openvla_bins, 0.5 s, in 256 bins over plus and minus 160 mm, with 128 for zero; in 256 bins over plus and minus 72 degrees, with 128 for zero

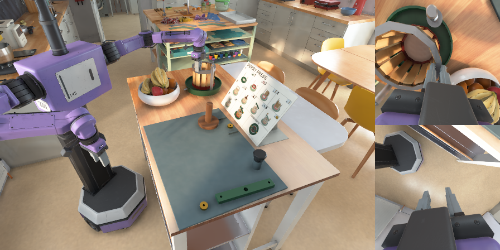R -342 139 845, 6 73 69, 86 32 -40, 38. L 69 -365 1385, 1 77 64, -56 53 -63, 12. Base. Camera 1674, -1 -77 -64

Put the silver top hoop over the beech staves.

128 128 128 128 128 128 103 128 128 128 128 128 128 63 128 128 128
